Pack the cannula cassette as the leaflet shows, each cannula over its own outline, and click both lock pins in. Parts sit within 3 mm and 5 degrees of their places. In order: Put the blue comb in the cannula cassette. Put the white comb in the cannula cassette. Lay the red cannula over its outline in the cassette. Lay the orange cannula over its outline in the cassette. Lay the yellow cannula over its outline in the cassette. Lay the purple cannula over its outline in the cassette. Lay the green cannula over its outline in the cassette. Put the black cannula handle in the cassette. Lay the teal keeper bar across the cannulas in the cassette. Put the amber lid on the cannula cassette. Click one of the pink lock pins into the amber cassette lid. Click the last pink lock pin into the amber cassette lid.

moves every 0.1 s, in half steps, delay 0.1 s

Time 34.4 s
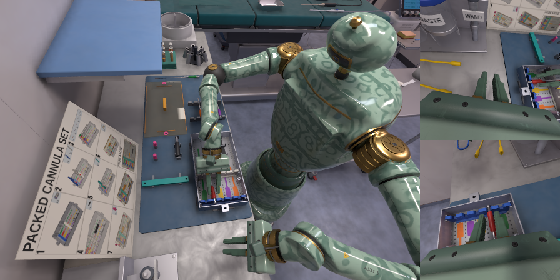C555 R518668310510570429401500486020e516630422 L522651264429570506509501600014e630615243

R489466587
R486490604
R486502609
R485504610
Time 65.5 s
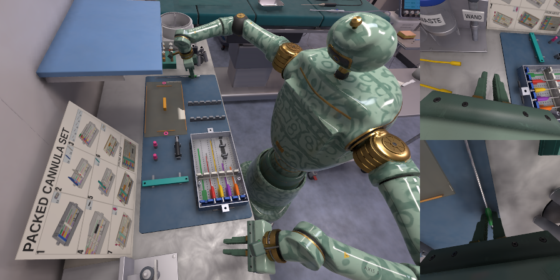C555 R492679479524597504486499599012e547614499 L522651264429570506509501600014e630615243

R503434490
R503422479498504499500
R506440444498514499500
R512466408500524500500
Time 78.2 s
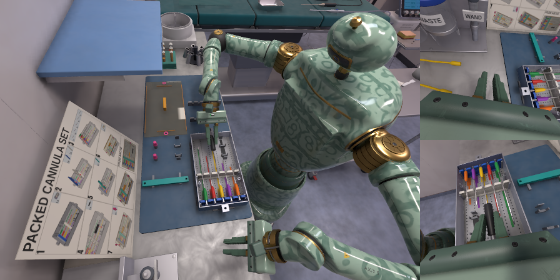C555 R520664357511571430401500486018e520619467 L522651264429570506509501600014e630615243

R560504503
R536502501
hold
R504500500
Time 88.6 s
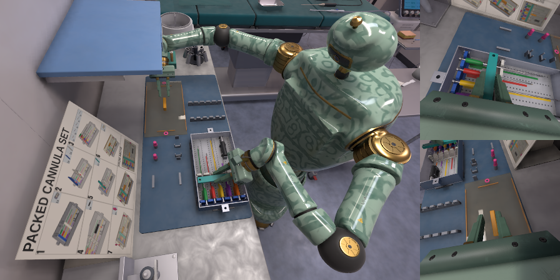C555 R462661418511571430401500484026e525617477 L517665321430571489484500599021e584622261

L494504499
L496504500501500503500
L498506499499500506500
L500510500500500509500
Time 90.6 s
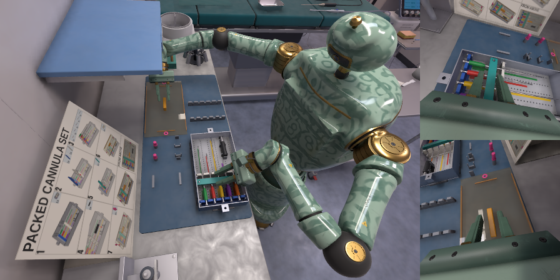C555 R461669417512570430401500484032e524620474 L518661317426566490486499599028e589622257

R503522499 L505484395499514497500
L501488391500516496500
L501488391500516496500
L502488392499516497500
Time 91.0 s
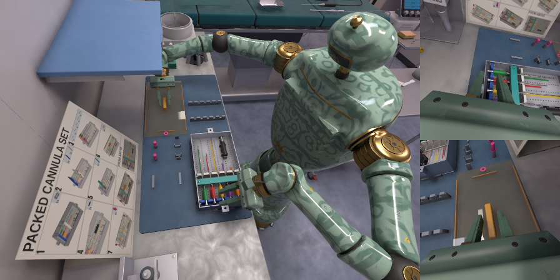C555 R461675417512571430401500484032e524623474 L520656300426567496494500600028e610617246

L503488395499514497500
R500500500 L502490396499514497500
L501490411499514497500
L502492435499510497500
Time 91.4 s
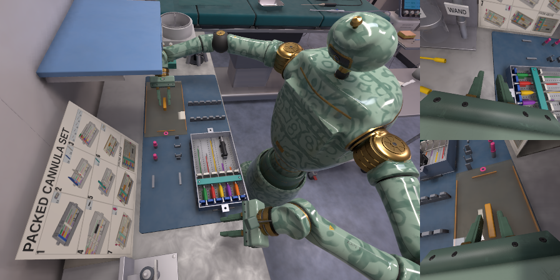C555 R461674417511571430401500484032e524623474 L520653274428569504506499600028e626615243

L501494462498506499500
hold
L501500498
L502500501500500500500
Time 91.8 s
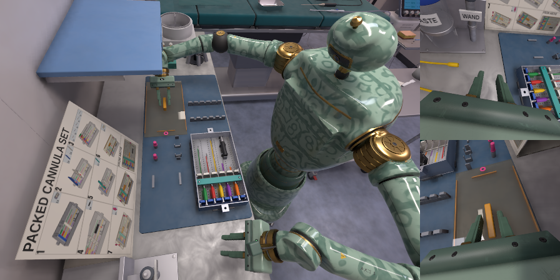C555 R461675417511571430401500484032e524623474 L520652265429570508511500599028e629615243

hold
hold
R502498501500500500468
hold
hold
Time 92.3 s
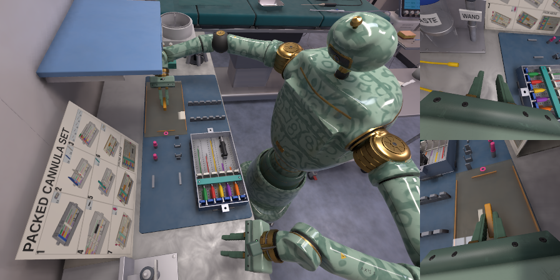C555 R461675417511571430401500484014e524623474 L520652265429570508511500599028e629615243

hold
R502488501
R502470501501500498500
R507446492
R516430479
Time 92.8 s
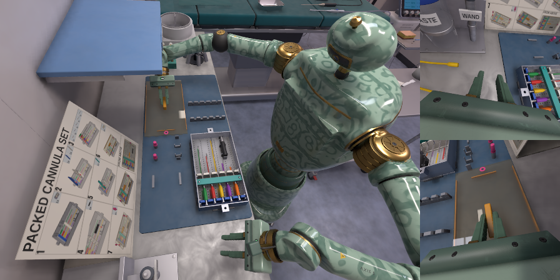C555 R461672417512571430401501484014e524622474 L520652265429570508511500599028e629615243

R532436458
R550460434
R562482416e509492516
R568492410499500497500e503494506
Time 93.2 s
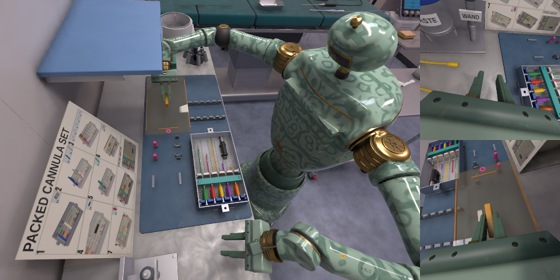C555 R466662411511571431401501485014e527618478 L520652265429570508511500599028e629615243

R569494412501500498500
R569494412
R569496412
R567494411499498497500
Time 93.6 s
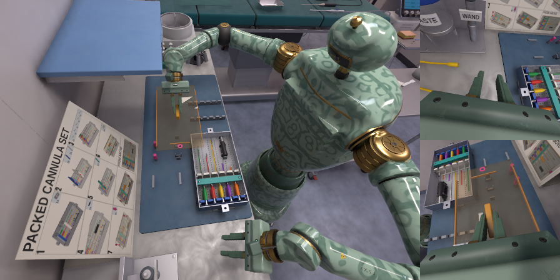C555 R481661390511572431401502486014e527617479 L520652265429570508511500599028e629615243

R567494411
R567494411
R568496410500500500500e476492457
R567494411501500498500
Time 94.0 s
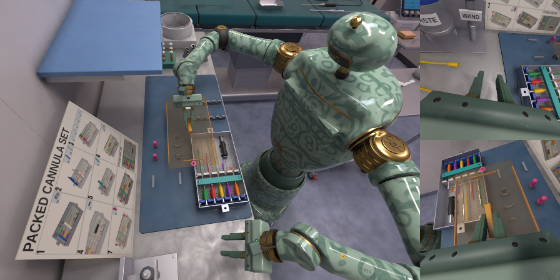C555 R494660374512572432401503485014e523617473 L520652265429570508511500599028e629615243

R569494412
R569496412
R566496413501498498500
R564496417
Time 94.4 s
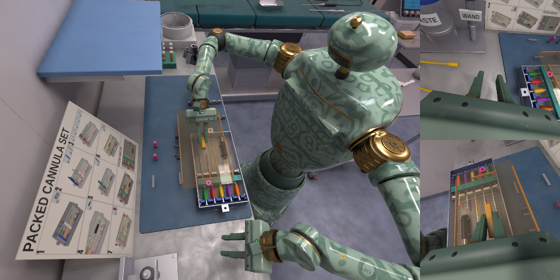C555 R509660353512573432401504486014e518616461 L520652265429570508511500599028e629615243

R555494430
R540496449
R524496470
hold
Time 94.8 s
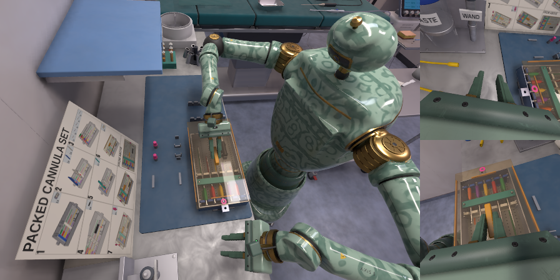C555 R520660338513573433401504485014e514615448 L520652265429570508511500599028e629615243

R503498499
hold
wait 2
R500500500
R498506499502502501500e498494495
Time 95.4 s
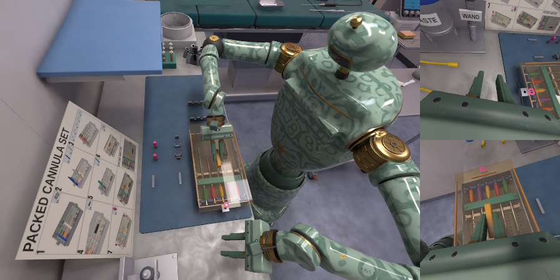C555 R522660337513573433401504485014e514615446 L520652265429570508511500599028e629615243

R498512499e498496495
R500512500499500502500
R502512501
R504510500
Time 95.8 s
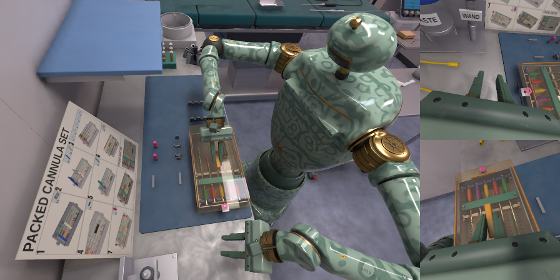C555 R521662336512573433401504486014e514615445 L520652265429570508511500599028e629615243

R507504495
R510500494
R507502495499500502500
R505506498496500503500
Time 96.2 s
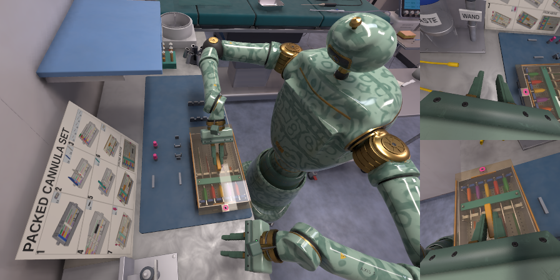C555 R522664335512573433401503486014e514616445 L520652265429570508511500599028e629615243

R504508502495500504500
R501508503496500503500
hold
R501502503
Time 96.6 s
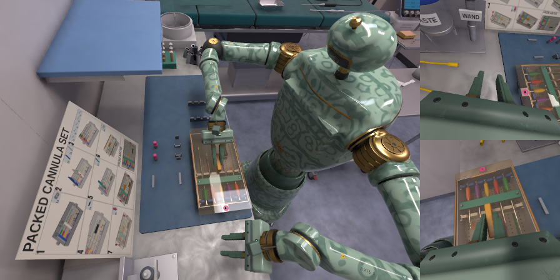C555 R522666336510571430401500486014e514618446 L520652265429570508511500599028e629615243

hold
hold
R502498501500500500500
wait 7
R502498501500500500516
hold
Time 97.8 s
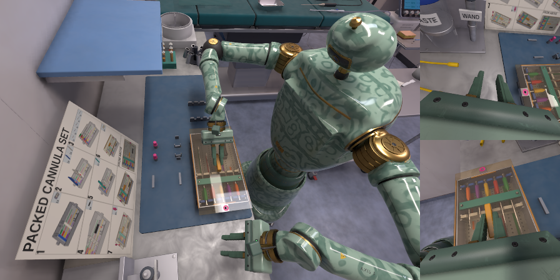C555 R522666336510571430401500486014e514618446 L520652265429570508511500599028e629615243

hold
hold
R499496502 L498500504
R500478504 L489502519500498500500
R493458512 L476504539500496500500
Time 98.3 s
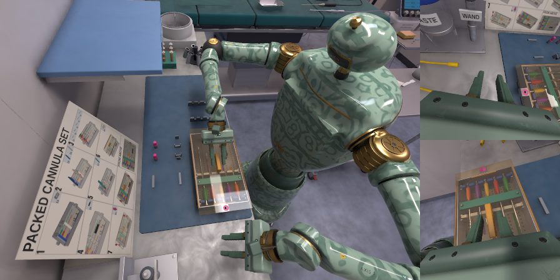C555 R522665336510571430401500485030e514618446 L520652265429570508511500599028e629615243

R471450528500504500500 L461506563501494503500
R447454542497506501500 L452508579500492504500
R425478550497508501500 L446508587500492504500
R408502552497510501500 L445506588501492503500
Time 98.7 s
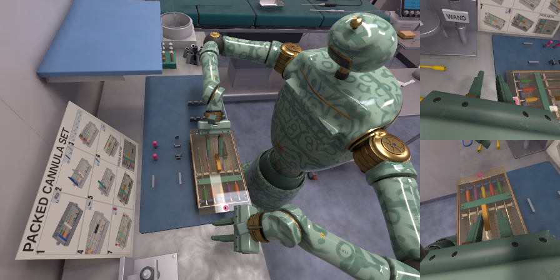C555 R516656341509570430401500488030e515614452 L513654277428569505507500600028e618617244

R400514553496512498500 L444508590501492503500
R400514553496514500500 L444510590498492504500
R401514555496514500500 L444508590500492504500
R402514554496512500500 L445508588500492504500e410506556
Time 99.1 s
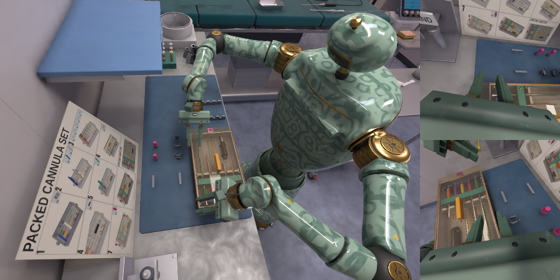C555 R496658351503569427400500496030e517617460 L500656295426568501501500600028e598619251

R402516554497512501500 L446508589501492503500
R402514554497512501500 L445508591500492504500
R405514553497512501500 L445508591500492504500
R413512546496512503500 L445508588501492503500
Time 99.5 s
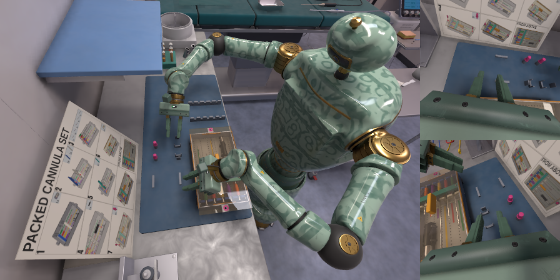C555 R475661363497567425400501505030e519621463 L488658314425566497495499600028e580621264

R433510534497510501500 L445508588501492503500
R455506523497506501500 L446510589500492504500
R480502512 L449508584498492504500
R495498504 L453508577499492502500
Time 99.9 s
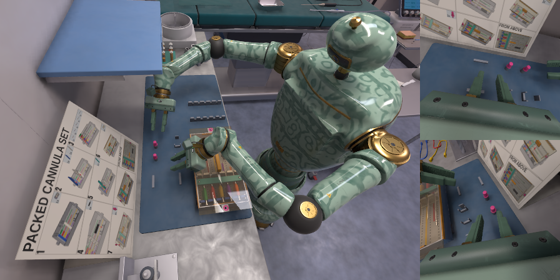C555 R461663370492565424401500511030e518623461 L476661333424565492489499599028e566623283

L466506559501494503500
L476504539
L489500517
hold
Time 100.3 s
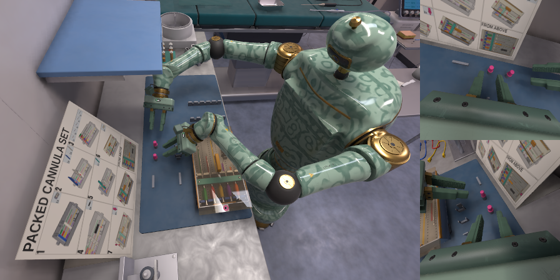C555 R460663371492564424401500511030e518623461 L469662345424564489485499599028e559625299

hold
hold
hold
hold
hold
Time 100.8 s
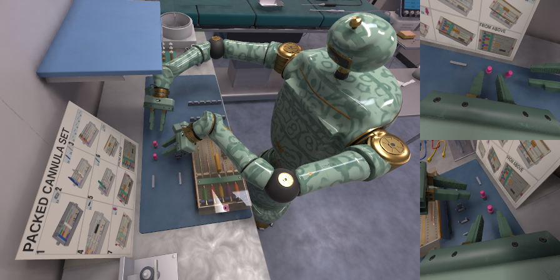C555 R460663371492565424401500511030e518623461 L468662346424564489485499599028e559625300

L484502496
L464510494
L455524494
L457534495
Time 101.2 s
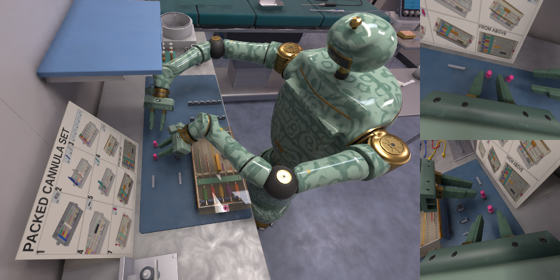C555 R460663371491565424401500511030e518623461 L463664345424564489485499599028e558625302

L470536497
L487530499
hold
L500504500
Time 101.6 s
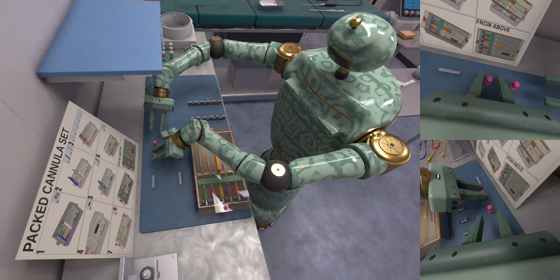C555 R460663371491565424401500511030e518623461 L457670344424564489485499599028e557628308

hold
L502500501
L502500501498500499472
hold
L502498501
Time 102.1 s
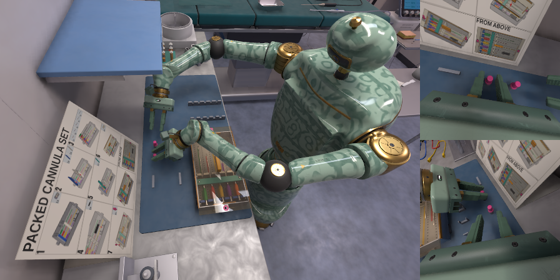C555 R460663371492565424401500511030e518623461 L457671344424564489485500599012e557628308

hold
L501494498
L500480500
L502460501500498500500
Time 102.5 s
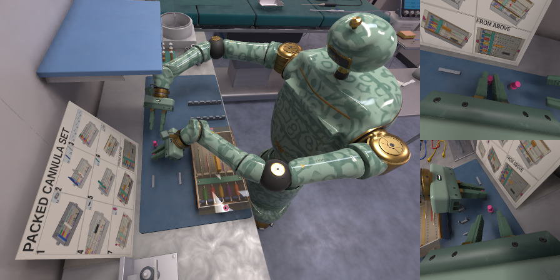C555 R460663371492565424401500511030e518623461 L457670344424564489485500599011e557628309

L506436497
L516424488
L542440469499498502500e511466435
L569466449
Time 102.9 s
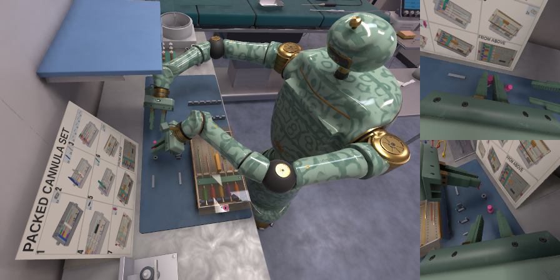C555 R460663371492564424401500511030e518623461 L459659344424564488484500599011e557623305

L584488434500498500500
L586496431501496498500
L587502434
L586502435498496499500
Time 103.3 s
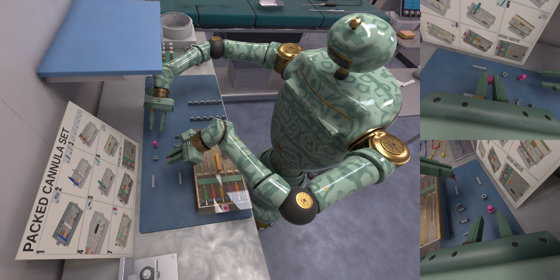C555 R460663370492565424401500511030e518623461 L477655330423563487482499598011e564620285

L587504434498496499500
L589504433501496498500
L588504434501496498500
L588502434
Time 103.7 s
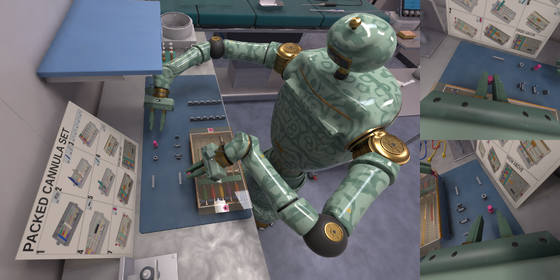C555 R460663371492564424401500511030e518623461 L492655319424563485480500598011e576621268

L587504434499496497500
L586504435501494498500
L585504437
L577502442500496500500
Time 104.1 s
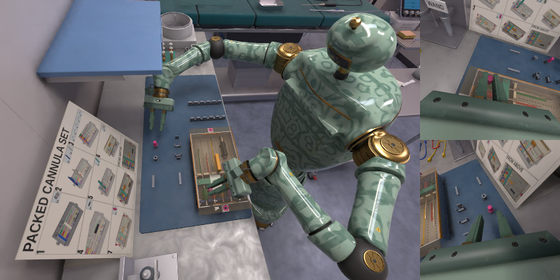C555 R460663371492564424401500511030e518623461 L510655305424563483478499597011e592620255

L562502454
L541502470
L520502484
hold
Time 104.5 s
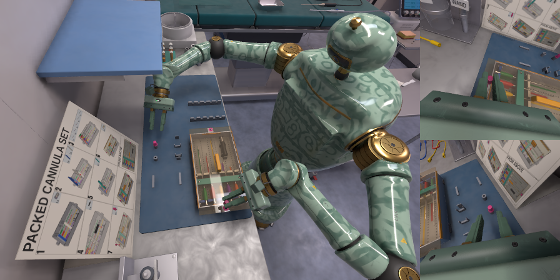C555 R460663370492565424401500511030e518623461 L523656296424563482476499597011e607620247

hold
L502500501
L502502501
L502508501
L500514500501500498500
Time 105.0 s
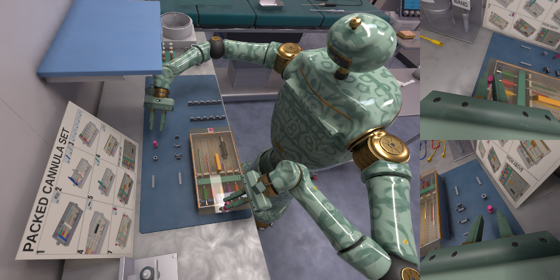C555 R460663371492565424401500511030e518623461 L524656295425563482476500597011e608620247

L500516500
L501516498
L502514501
L502512501
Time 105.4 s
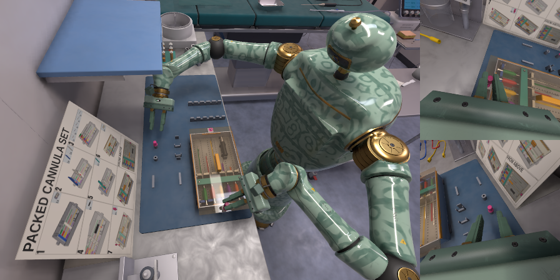C555 R460663371492565424401500511030e518623461 L524660295425564482476499597011e608622247

L502512501
L500510500
hold
L500508500
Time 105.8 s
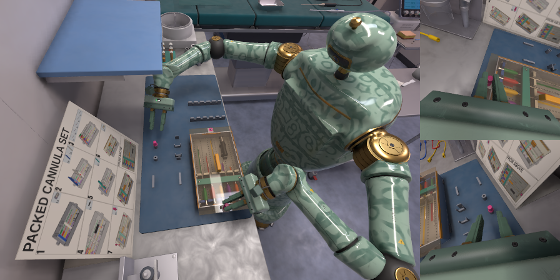C555 R460663371491565424401500511030e518623461 L524661295425563482476500597011e608623247

hold
hold
hold
L500508500
L500512500
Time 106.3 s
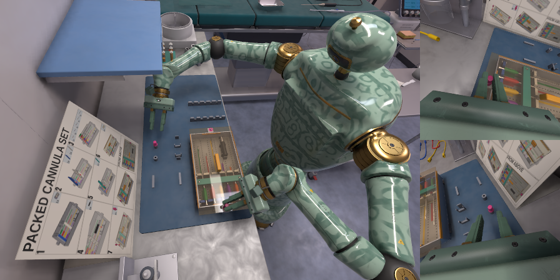C555 R460663371491565424401500511030e518623461 L524662295425564482476500597011e608623247

L500516500
L500520500
L500522500
L500524500
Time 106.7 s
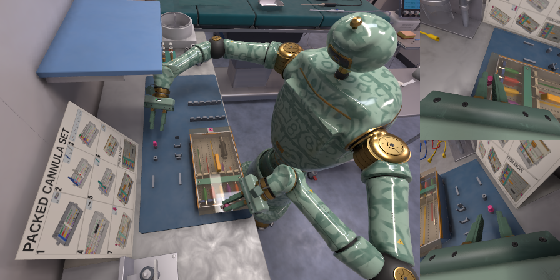C555 R460663371491564424401500511030e518623461 L524663295424563482476500597011e609624247

L500528500
L499530502
L499528502
L500532500
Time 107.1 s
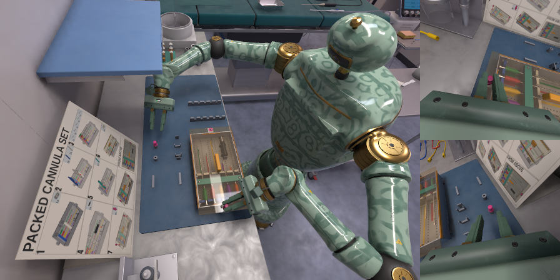C555 R460663371491564424401500511030e518623461 L524664295424562481476500597011e609625247

L500534500
L498502499501500498500
L498500499503500495500
hold
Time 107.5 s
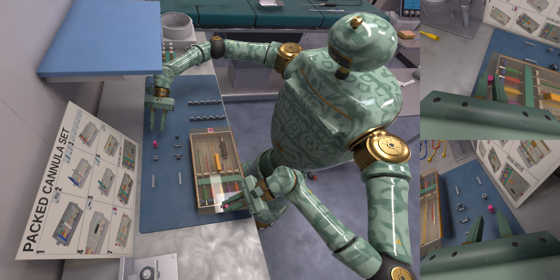C555 R460663371491565424401500511030e518624461 L524664295423561481476500597012e609626247

hold
hold
hold
L501498503501500498500
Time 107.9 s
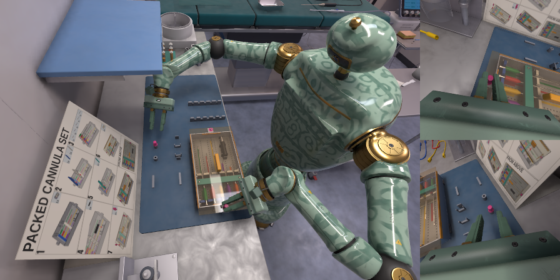C555 R460663371491565424401500511030e518623461 L524664294424563482476499597011e609625247

hold
L501496503
hold
hold
L502498501500500500500
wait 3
L502498501500500500517
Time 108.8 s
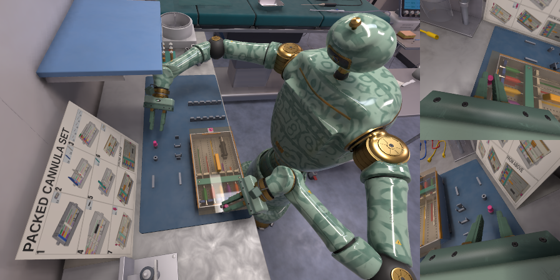C555 R460663370491565424401500511030e518623461 L524664295425563482476499597011e609625247

hold
hold
hold
R499502493 L502492501
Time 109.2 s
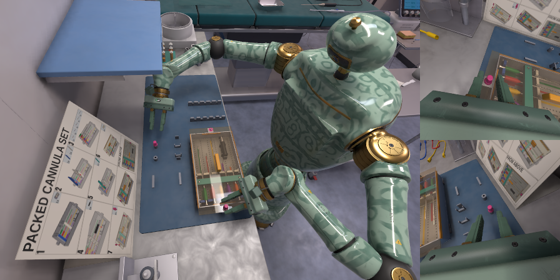C555 R460663371491565424401500511030e518623461 L524664295425563482476499597028e609625247

R498506474 L506472501
R498514458 L509454491501504498500
R498528449498500499500 L507450467500512496500
R498538453 L500458441499520493500
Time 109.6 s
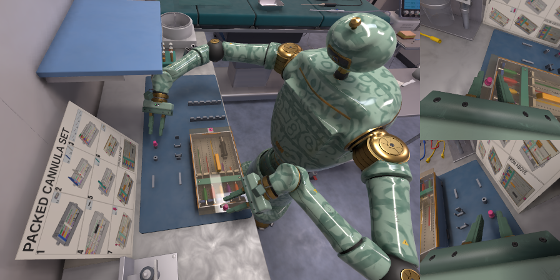C555 R459665365492564424401500511030e517624457 L525658293425564484478499598028e610622247

R498536471 L491478420500528491500
R500526488 L483490411502532492500
R499514497 L480494407502532492500
L482494420501528494500
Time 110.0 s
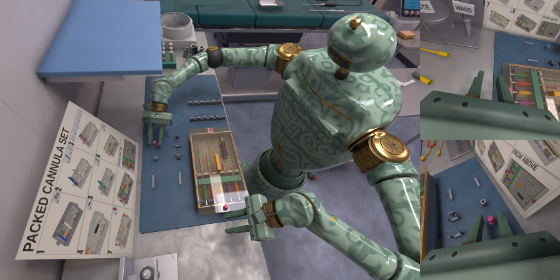C555 R459672359492564424401501511030e516628451 L523653277427568499497499600028e625617243

L486496438500522496500
R502498501 L492496461498514499500
L498498483498508499500
hold
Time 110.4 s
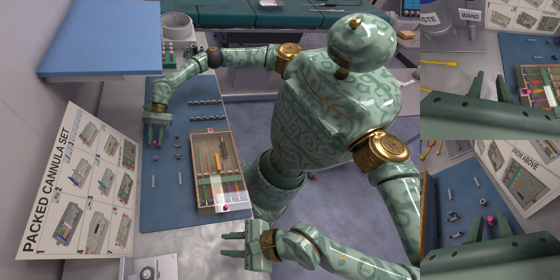C555 R459672359492564424401501511030e516629450 L520652265429570508511499599028e629616243

hold
hold
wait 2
L501500503
hold
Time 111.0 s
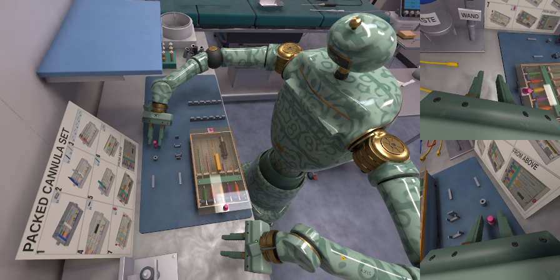C555 R459672359492564424401500511030e516629450 L520652265429570509512499599028e629616243

hold
hold
R502498501500502500470
hold
hold
